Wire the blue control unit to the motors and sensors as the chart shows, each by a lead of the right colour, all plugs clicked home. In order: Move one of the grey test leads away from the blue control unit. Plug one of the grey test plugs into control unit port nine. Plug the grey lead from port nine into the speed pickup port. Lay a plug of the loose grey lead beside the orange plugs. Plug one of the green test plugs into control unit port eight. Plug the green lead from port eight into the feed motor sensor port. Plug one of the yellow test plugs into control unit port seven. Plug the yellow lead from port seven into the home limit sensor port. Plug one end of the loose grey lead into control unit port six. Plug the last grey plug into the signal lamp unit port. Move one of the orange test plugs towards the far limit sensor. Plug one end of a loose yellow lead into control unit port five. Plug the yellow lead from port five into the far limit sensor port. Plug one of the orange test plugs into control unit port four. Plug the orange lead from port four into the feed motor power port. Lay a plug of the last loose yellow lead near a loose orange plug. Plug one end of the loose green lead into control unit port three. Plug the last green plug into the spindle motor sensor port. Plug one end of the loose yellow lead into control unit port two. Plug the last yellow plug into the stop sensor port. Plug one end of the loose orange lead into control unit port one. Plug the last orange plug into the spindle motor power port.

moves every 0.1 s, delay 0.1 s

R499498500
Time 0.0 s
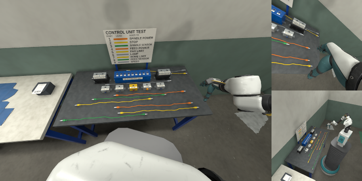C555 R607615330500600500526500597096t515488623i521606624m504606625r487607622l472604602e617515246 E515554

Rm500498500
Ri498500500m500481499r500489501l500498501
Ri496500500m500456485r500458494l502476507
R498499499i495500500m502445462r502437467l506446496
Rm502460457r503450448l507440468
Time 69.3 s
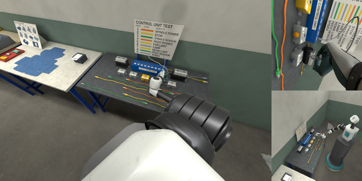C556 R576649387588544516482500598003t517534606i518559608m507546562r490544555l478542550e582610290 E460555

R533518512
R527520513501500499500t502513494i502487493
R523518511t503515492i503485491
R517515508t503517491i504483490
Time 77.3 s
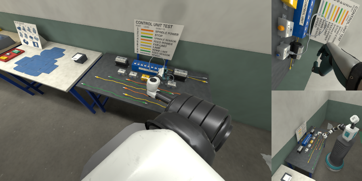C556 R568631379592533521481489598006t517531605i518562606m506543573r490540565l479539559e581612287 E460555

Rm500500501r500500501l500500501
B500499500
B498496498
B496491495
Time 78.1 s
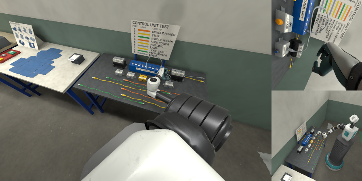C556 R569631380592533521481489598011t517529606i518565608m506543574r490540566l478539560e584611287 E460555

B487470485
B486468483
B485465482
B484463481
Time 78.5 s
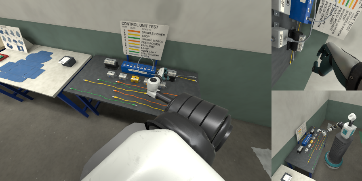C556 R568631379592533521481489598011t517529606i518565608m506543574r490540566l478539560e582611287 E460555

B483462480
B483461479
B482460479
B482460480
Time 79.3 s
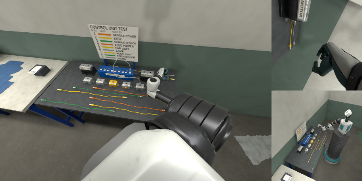C556 R568631379592533521481489598011t517529606i518565608m506543574r490540566l478539560e581611287 E460555

B487471484
B489474487
B491478489
B492481490
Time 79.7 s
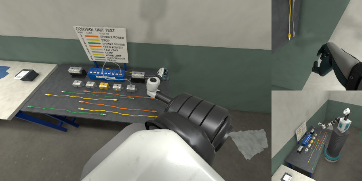C556 R568631379592533521481489598011t517529606i518565608m506543574r490540566l478539560e582612287 E460555

B494486492
B496491495
B498496498
hold
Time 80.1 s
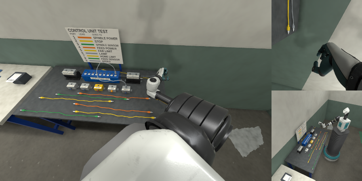C556 R567631379592533521481489598011t517529606i518565608m506543574r490540566l478539560e580612287 E460555

hold
hold
hold
hold
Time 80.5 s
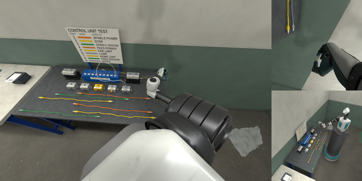C556 R568631379592533521481489598011t517529606i518565608m506543574r490540566l478539560e582612287 E460555

hold
hold
hold
R498502503500501504500
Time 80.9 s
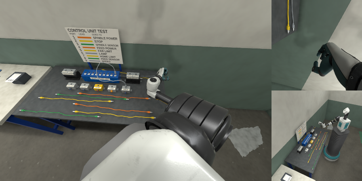C556 R568631379592533521481489598011t517529606i518565608m506543574r490540566l478539560e581611287 E460555

R498506508499502509500
R498509513498502513500
R498511515498503515500
R497512516499504517500
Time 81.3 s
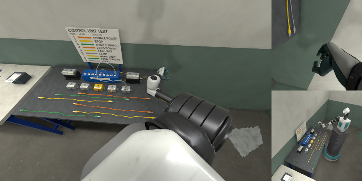C556 R568634382588543519485489598011t517529606i518565608m506543574r490540566l478539560e581611290 E460555

R497513515499503518500
R498512516498503518500
R498512515498503517500
R498513516499503517500
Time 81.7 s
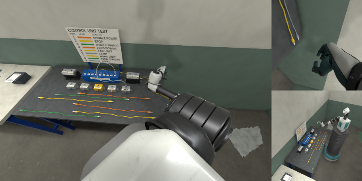C556 R567642390573567513494488599011t517529606i518565608m506543574r490540566l478539560e582606297 E460555

R498513516499503518500
R498513516498503518500
R499513516498503517500
R499514516498503517500
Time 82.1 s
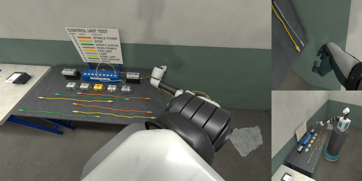C556 R566649396554584508501490599011t517529606i518565608m506543574r490540566l478539560e584602302 E460555

R499514515498503517500
R499513515499504518500
R499513515499504518500
R499514516499503518500
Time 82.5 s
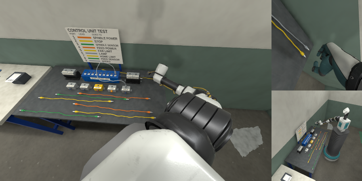C556 R565656403531595503509493599011t517529606i518565608m506543574r490540566l478539560e583599305 E460555

R499514515499503517500
R500514513499503515500
R499515512499503513500
R499517508499502509500
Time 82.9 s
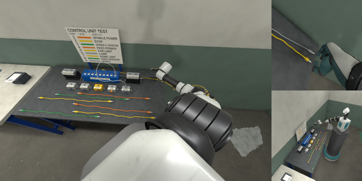C556 R564663409508600501515498599011t517529606i518565608m506543574r490540566l478539560e580601308 E460555

R499518504500501506500
R500516501
R499512499
R499506498
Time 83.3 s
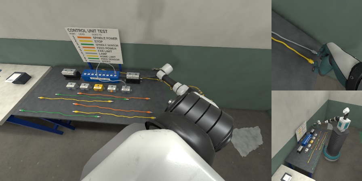C556 R564671411500600500516500599011t517529606i518565608m506543574r490540566l478539560e574605309 E460555

hold
hold
hold
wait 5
R499491498
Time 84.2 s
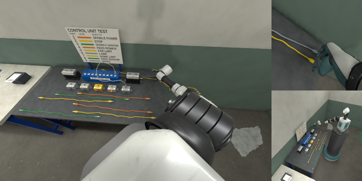C556 R564672411500600500516500599011t517529606i518565608m506543574r490540566l478539560e574605309 E460555

R500485498
R507480498499499499500
R514480498499497497500
R520483497500496496500
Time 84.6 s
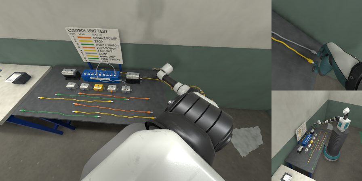C556 R566666411501600500515500599011t517529606i518565608m506543574r490540566l478539560e581599309 E460555

R522489496500496496500
R515494497500497497500
R505497498
hold
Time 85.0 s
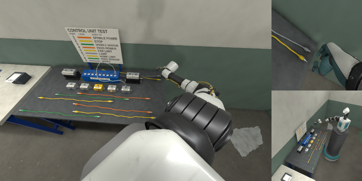C556 R573663410506600500510499599011t517529606i518565608m506543574r490540566l478539560e585594309 E460555

hold
R499498499 B500500501
B496497510
B490492527
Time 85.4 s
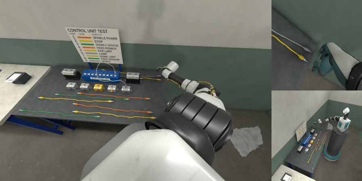C556 R573663410506600500510499599011t517529606i518565608m506543574r490540566l478539560e586594309 E460555

B484487545
B480483556
B479482560
B480483557
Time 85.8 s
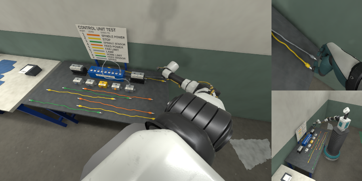C556 R574663410506600500510499600011t517529606i518565608m506543574r490540566l478539560e587594309 E460555

B484486546
B490491530
hold
hold
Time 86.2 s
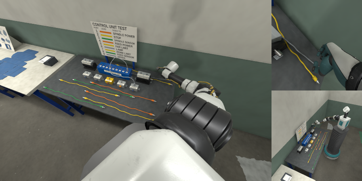C556 R572663410506600500510499599011t517529606i518565608m506543574r490540566l478539560e584594309 E460555

hold
hold
hold
hold
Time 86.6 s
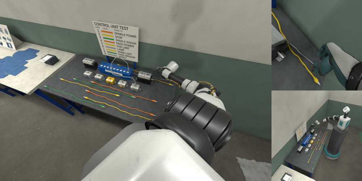C556 R573663410507600500510499600011t517529606i518565608m506543574r490540566l478539560e586594308 E460555

hold
hold
hold
R509498498500498498500
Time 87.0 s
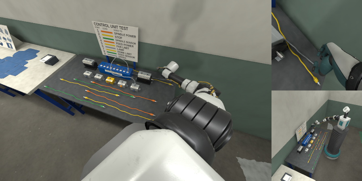C556 R573663410506600500510499599011t517529606i518565608m506543574r490540566l478539560e586594308 E460555

R521499496500496496500
R533500494500495494500
R538502493500494492500
R536503494500494492500
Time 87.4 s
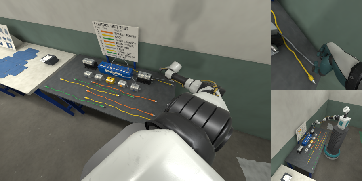C556 R584664408513599500504499600011t517529606i518565608m506543574r490540566l478539560e591588308 E460555

R529506495499495494500
R518509496499497496500
R508513497500498498500
R502513498
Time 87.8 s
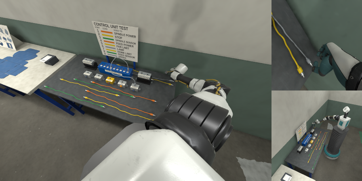C556 R595668407520598500498500600011t517529606i518565608m506543574r490540566l478539560e590590307 E460555

R500510499
R498505499
hold
hold
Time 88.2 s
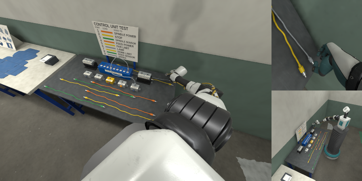C556 R595672407521598501497500600011t517529606i518565608m506543574r490540566l478539560e587594307 E460555

hold
hold
R499504498500503500500
R498510498500505499500
R497514498500505499500
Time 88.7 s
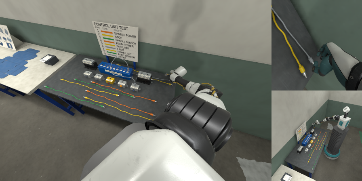C556 R595674406520598500500500600011t517529606i518565608m506543574r490540566l478539560e585596307 E460555

R497514499500504500500
R498512499500503500500
R499509499
R499506499
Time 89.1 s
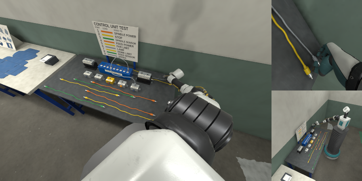C556 R595679406521598499505500600011t517529606i518565608m506543574r490540566l478539560e580601308 E460555

R499503498
R498501498
hold
hold
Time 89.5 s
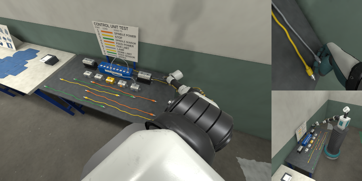C556 R595682406521598499505500600011t517529606i518565608m506543574r490540566l478539560e577603308 E460555

Rt500505500i500495500
hold
Ri501495500
Rt500499500i500499499
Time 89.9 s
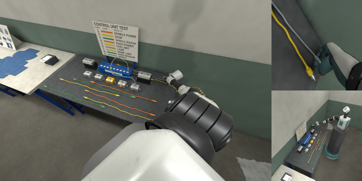C556 R595682406521598499505500600005t517532607i518561608m506543574r490540566l478539560e577603308 E460555

Rt502507496i502491495m500500498r500500498l501500498
Rt502516490i503483489m500500497r500500497l501500497
R499497499t503523486i504479485m500500497r500500497
Rt503521488i504480487m500500497r500500497l501500497
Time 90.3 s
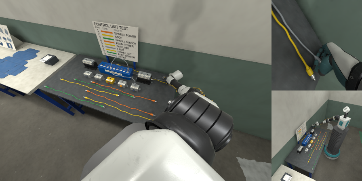C556 R595682406521598499505500600002t517534605i520558606m506543572r490540564l479539558e577603308 E460555

Rt504522488i503479487m500500497r500500497
Rt504520489i504480488m500500497r500500497l501500498
Rt503516491i503483490m500500497r500500497l500500498
Rt503515491i503484490m500500497l500500498
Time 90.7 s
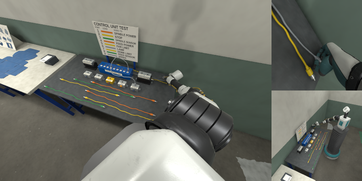C556 R595682406521598499505500600002t517535606i518559608m506543568r490540560l479539555e577603308 E460555

Rm500500497r500501497l500500498
Ri502484490m500500497l500501498
hold
Rt503515492m500501498r499501499l500501499
